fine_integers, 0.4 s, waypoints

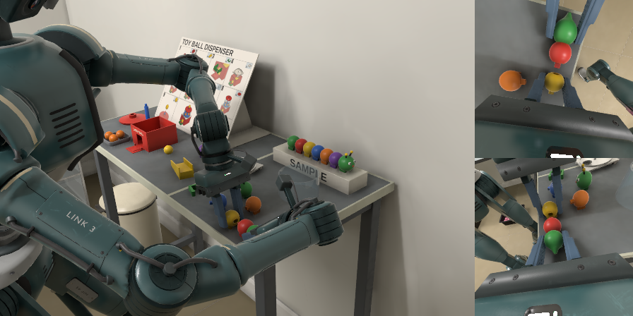R 438 -3 23, -50 68 -54, 80 60 1, 33. L 389 64 21, 13 -18 -98, -81 -58 -1, 34. Base. Camera 406 -790 574, 0 90 -43, 100 -3 -5
43834,-348,2316,-9694,-19607,-5450,3293,38861,6385,2073,26926,-13862,3061,3360,0,0,0

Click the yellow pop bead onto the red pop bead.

43836,-344,2218,-9698,-19627,-5439,0,39544,5632,1972,27001,-13750,3050,0,-11,-7,-2
